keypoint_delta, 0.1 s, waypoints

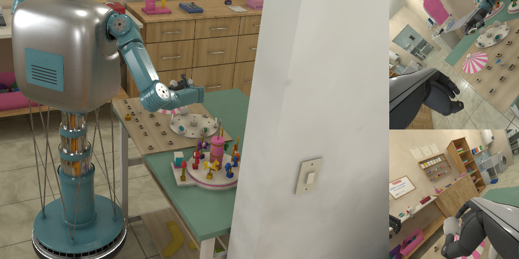R -34 915 2005, -81 31 50, 53 2 85, 28, tips 16 18 107, 16 77 108, 6 45 63. L -324 900 2172, 2 100 3, -97 3 -24, 18, tips 15 -30 125, 22 -63 126, 4 -63 125. Base. Camera 1084, 4 50 87, 100 -7 0

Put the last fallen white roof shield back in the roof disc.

R420520572489421496467420475t500503499i500494498m500500500 L501500500502500501493501499t500500500i500500500m499500500 B500499500
